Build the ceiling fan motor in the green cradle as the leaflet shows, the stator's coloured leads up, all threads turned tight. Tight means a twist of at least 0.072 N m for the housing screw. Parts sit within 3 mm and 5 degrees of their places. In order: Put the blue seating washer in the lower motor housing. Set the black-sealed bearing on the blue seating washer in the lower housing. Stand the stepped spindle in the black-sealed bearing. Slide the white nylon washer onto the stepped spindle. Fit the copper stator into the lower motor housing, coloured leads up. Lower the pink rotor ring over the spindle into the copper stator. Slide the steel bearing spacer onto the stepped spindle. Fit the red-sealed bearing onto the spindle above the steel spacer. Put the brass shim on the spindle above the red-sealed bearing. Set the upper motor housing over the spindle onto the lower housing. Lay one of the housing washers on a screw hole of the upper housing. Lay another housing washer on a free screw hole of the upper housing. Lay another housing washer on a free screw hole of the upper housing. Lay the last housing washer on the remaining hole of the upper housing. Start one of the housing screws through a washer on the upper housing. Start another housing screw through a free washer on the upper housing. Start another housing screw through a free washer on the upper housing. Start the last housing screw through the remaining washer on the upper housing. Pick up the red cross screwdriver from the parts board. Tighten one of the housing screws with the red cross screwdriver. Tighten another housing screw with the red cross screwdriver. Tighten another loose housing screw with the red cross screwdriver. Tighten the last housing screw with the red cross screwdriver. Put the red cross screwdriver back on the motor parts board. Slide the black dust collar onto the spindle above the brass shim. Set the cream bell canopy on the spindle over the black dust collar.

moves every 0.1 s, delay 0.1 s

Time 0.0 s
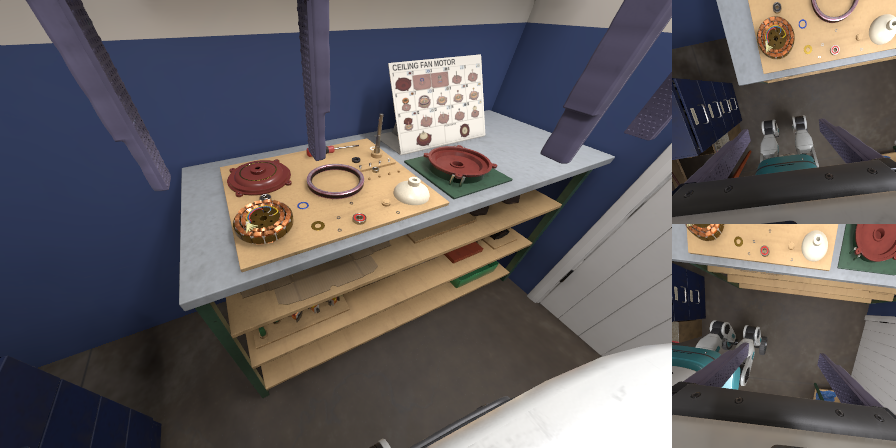C542 R568530312500600500593500538128e614487258 L478531302500600500593500538128e427480249 E478542

hold
R500498500 L500498500
R500492500e500492500 L500492500e500492500
R500484500e500483500 L500484500e500483500
R500478500e500479500 L500479500e500479500
R500475500e498478500 L500475500e501479500
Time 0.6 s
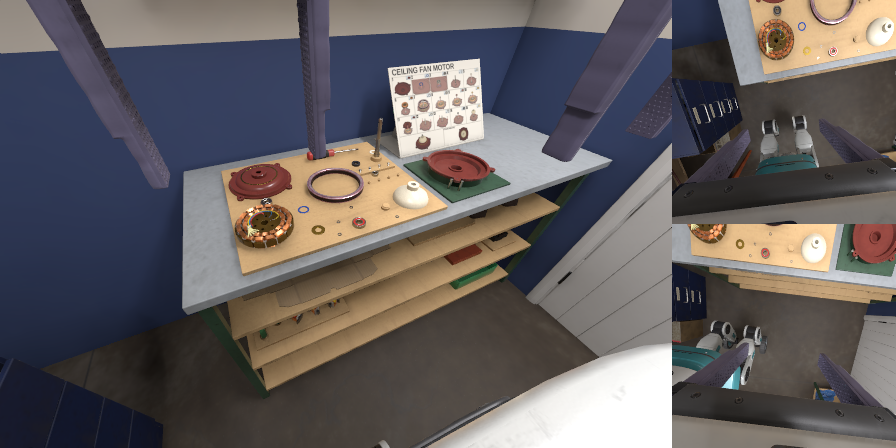C542 R568529312500600500593500538128e614487258 L478530302500600500593500538128e428480249 E478542

R500476500e498478500 L500475500e502479500
R500479500e500480500 L500479500e500480500
R500480500e500480500 L500480500e500480500
R500481500e500481500 L500481500e499480500
R500481500e500481500 L500481500e500480500
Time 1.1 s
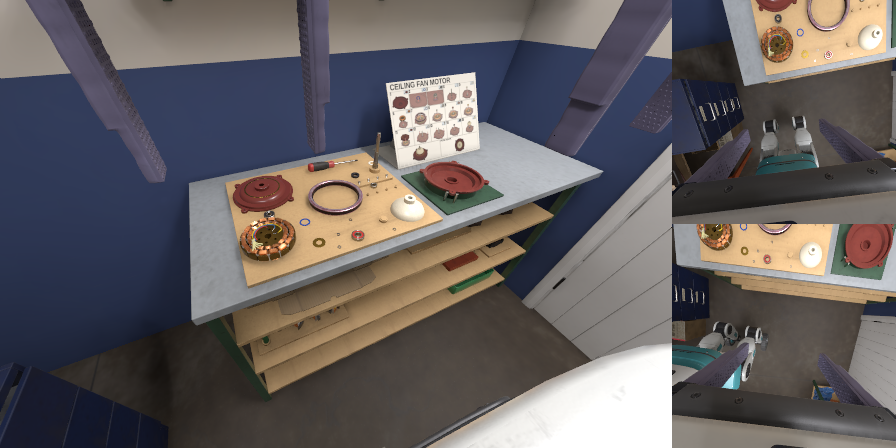C542 R568528312500600500593500538128e613487258 L478529302500600500593500538128e428480249 E478542

R500482500e501481500 L500482500e500481500
R500483500e501481500 L500483500e499481500
R500487500e502483500 L500487500e498481501
R500494500 L500494500
hold
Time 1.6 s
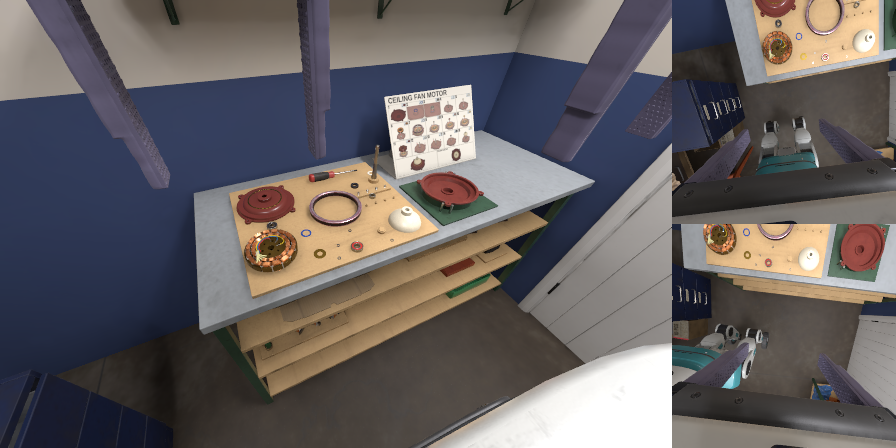C542 R568530312500600500593500538128e614488258 L478531302500600500593500538128e427480249 E478542

hold
hold
hold
hold
B500500497
B500500492
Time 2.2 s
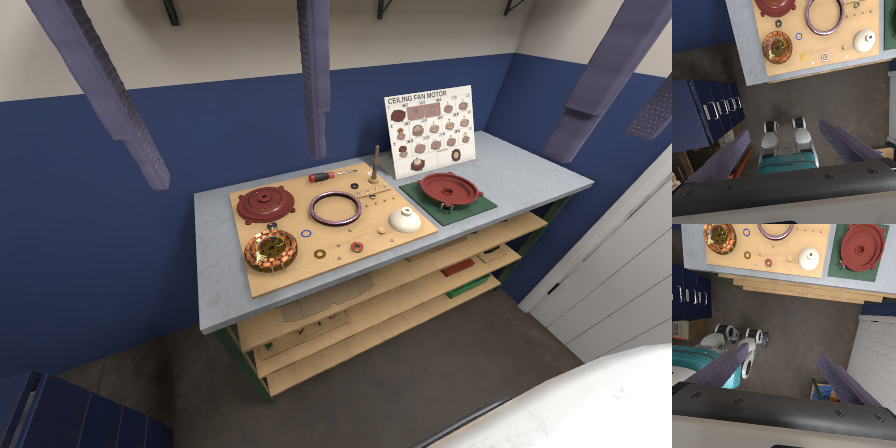C542 R568530312500600500593500538128e614487258 L478531302500600500593500538128e428480249 E478542

B500500486
B500500479
B500500473
L501500500 B500500467
B500500462
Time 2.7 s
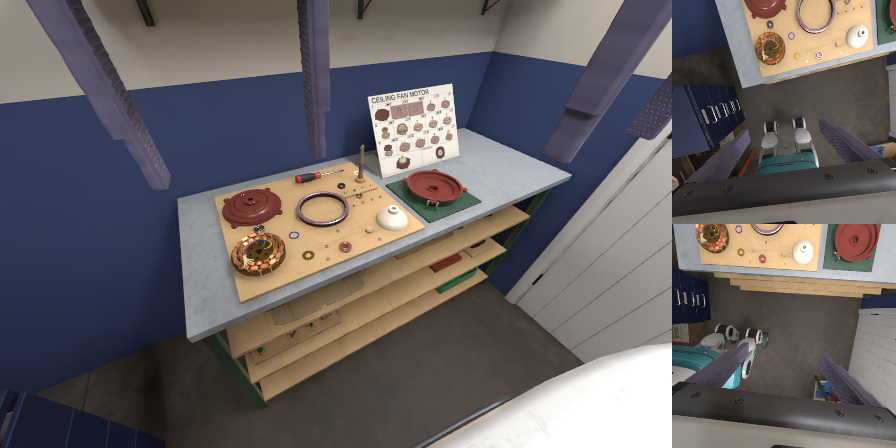C542 R568530312500600500593500538128e614487256 L478531302500600500593500538128e428480250 E478542

R501500499 B500500456
B500500451
B500500446
B500500441
B500500437
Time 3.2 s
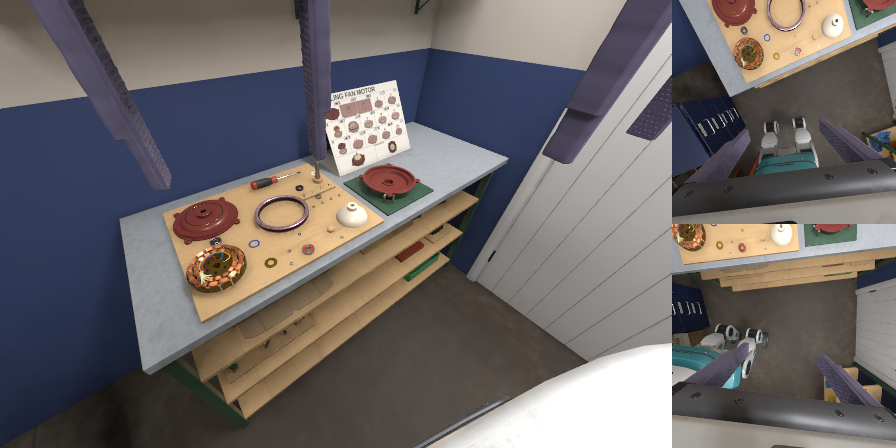C542 R568530312500600500593500538128e615488255 L478531302500600500593500538128e429480251 E478542

B500500433
B500500430
L501500500 B500500427
B500500424
B500500422
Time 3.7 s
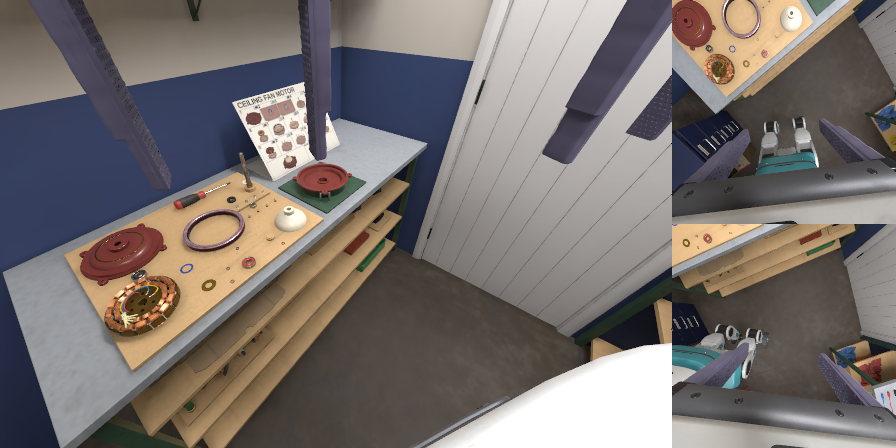C542 R568530312500600500593500538128e615488254 L478531302500600500593500538128e429480251 E478542

B500500420
B500500418
B500500417
R501500500 B500500417
B500500418
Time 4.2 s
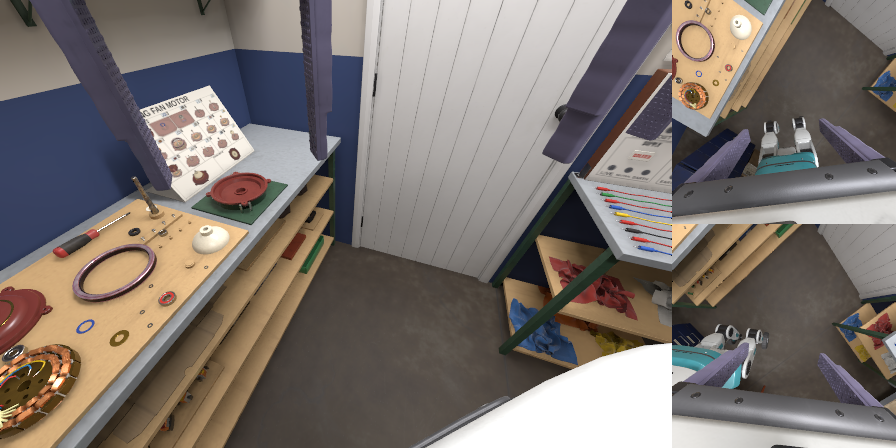C542 R568530312500600500593500538128e615488254 L478531302500600500593500538128e429480252 E478542

B500500418
B500500419
B500500421
B500500423
B500500425
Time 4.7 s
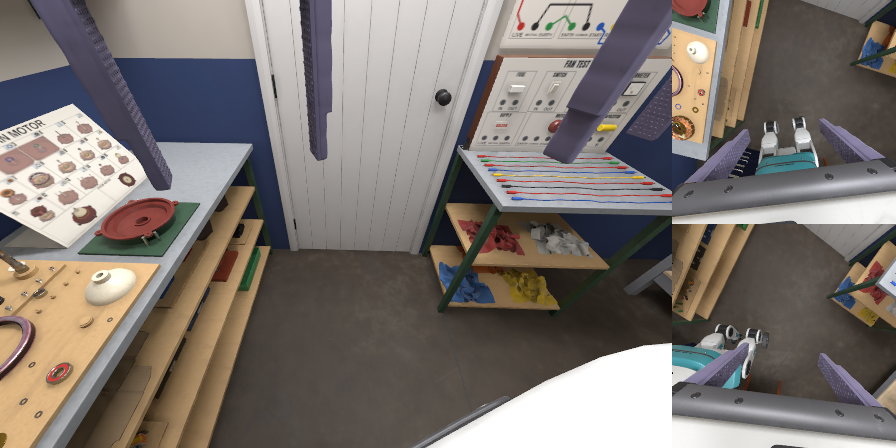C542 R568530312500600500593500538128e615488254 L478531302500600500593500538128e429480251 E478542

B500500427
B500500431
B500500435
B500500439
R499499500 B500500443
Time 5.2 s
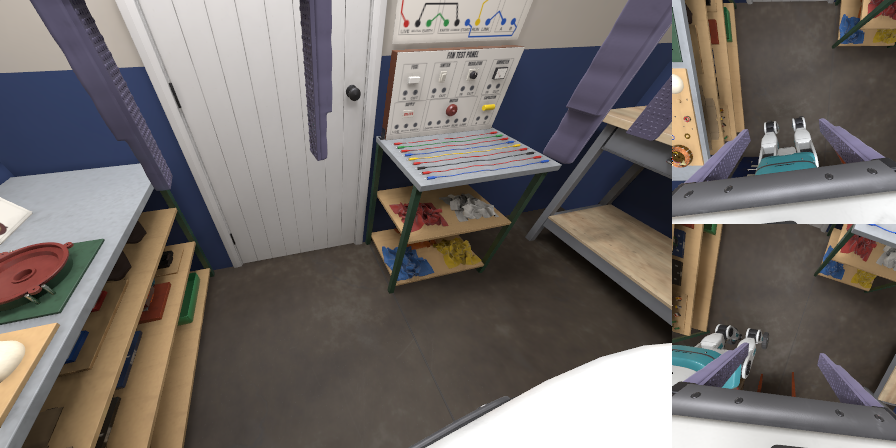C542 R568530312500600500593500538128e615488255 L478531302500600500593500538128e429480251 E478542

B500500448
L499500500 B500500453
B500500458
B500500463
B500500469
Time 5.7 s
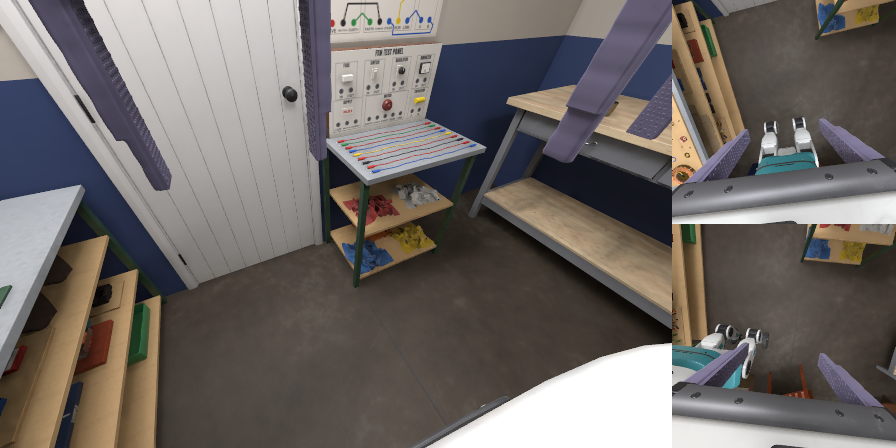C542 R568530312500600500593500538128e614488256 L478531302500600500593500538128e428480250 E478542

B500500476
R499500500 B500500482
B500500487
R499500501 L499500500
B502500501
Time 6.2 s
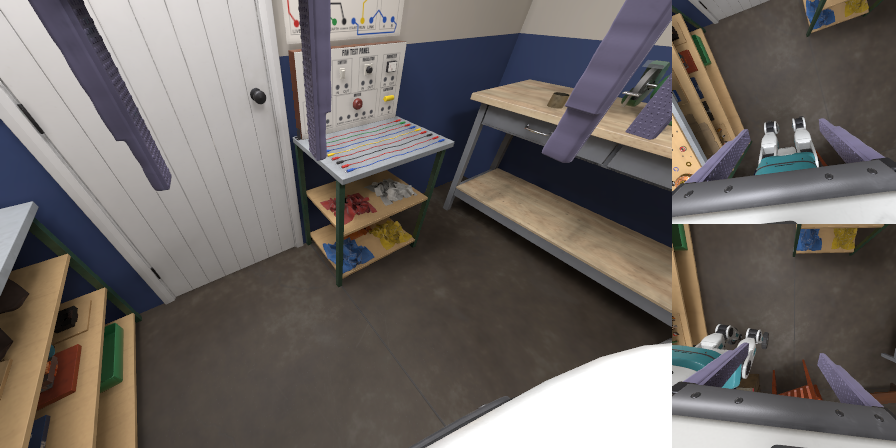C542 R568530312500600500593500538128e614487258 L478531302500600500593500538128e428480249 E478542

B508500509
B515500518
B523501528
B530501536
L498500501 B537501544
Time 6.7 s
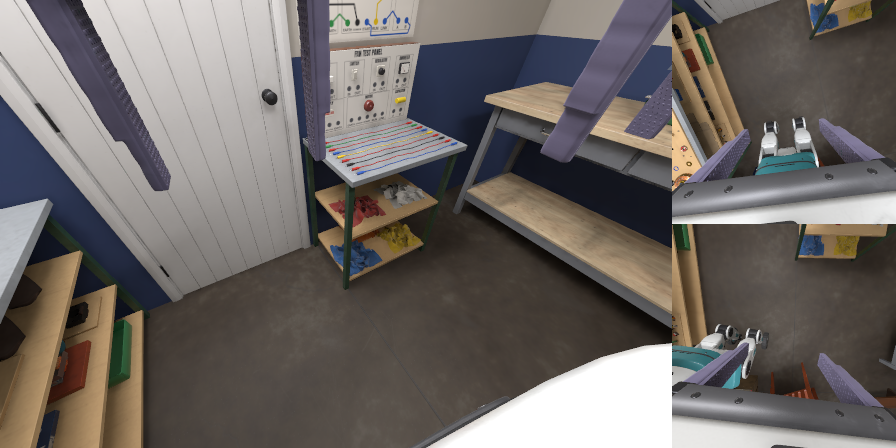C542 R568530312500600500593500538128e612487262 L478531302500600500593500538128e426480250 E478542

R499501501 B543502551
B548503558
R498500501 B552503564
B557503569
L499500500 B560504573
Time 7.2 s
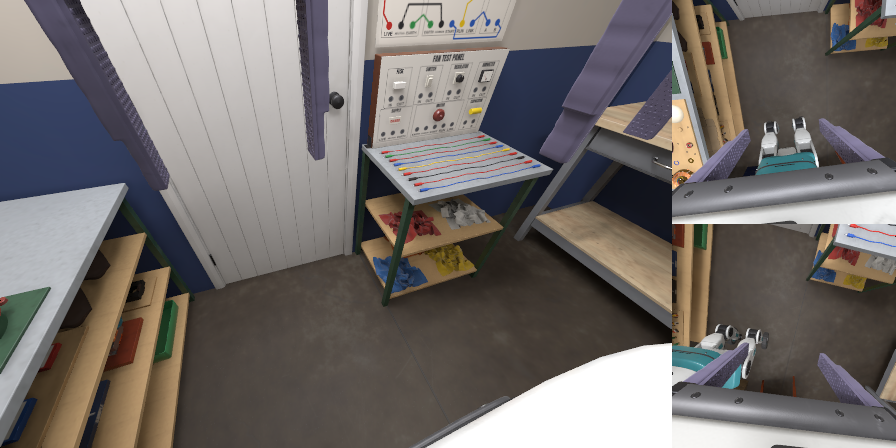C542 R568530312500600500593500538128e611487264 L478531302500600500593500538128e425480250 E478542

B563505576
B564505578
B565505579
B565505579
B565505578
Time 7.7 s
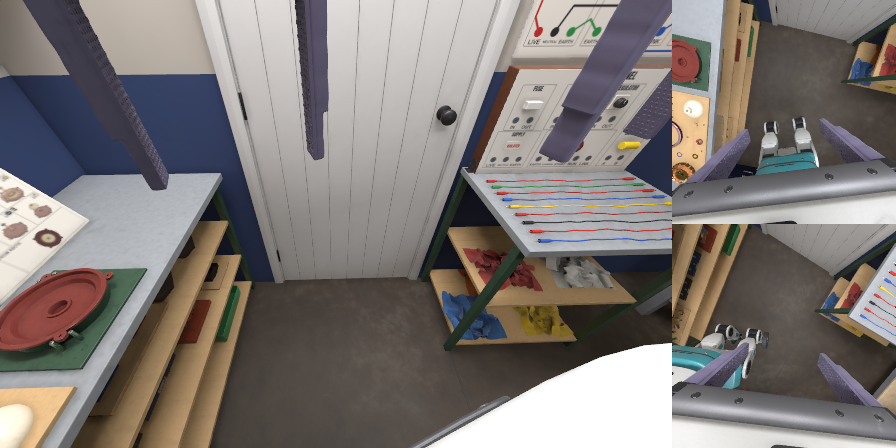C542 R568530312500600500593500538128e610487265 L478531302500600500593500538128e424480250 E478542

B563504576
B560504573
B556504569
B552503563
B547502557
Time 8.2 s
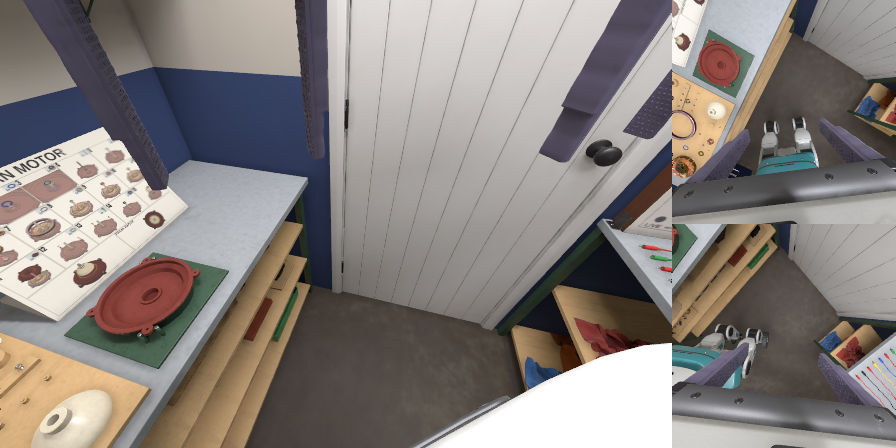C542 R568530312500600500593500538128e611487263 L478531302501600500593500538128e425480249 E478542

B542502551
B536502543
B529501535
B522500527
R502500498 B514500518
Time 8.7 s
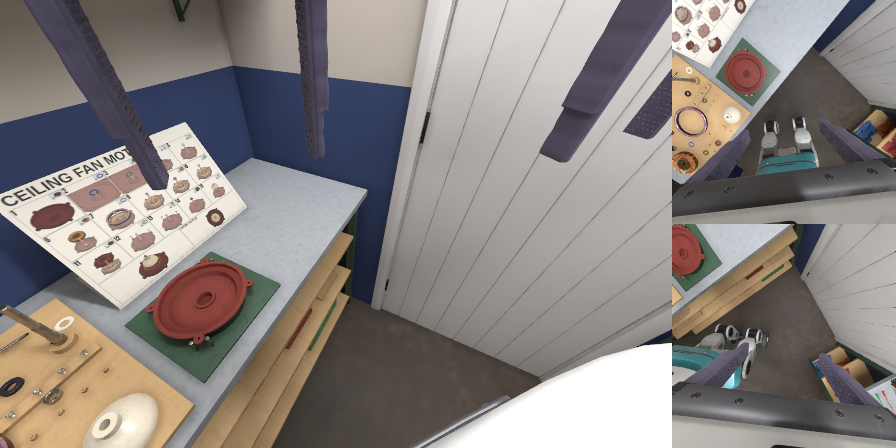C542 R568530312500600500593500538128e613487260 L478531302501600500593499538128e427480249 E478542

L502500499 B507500509
hold
hold
hold
hold
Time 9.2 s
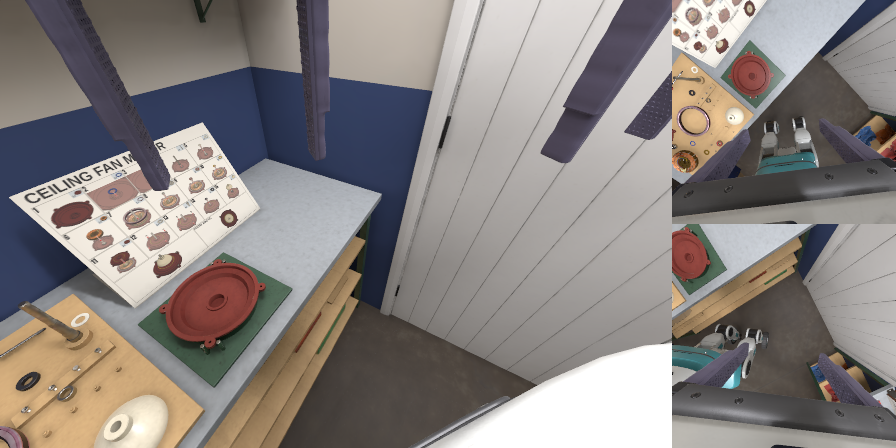C542 R568530312500600500593500538128e614487258 L478531302500600500593500538128e427480249 E478542

hold
E508500
E530501
E560503
E593505
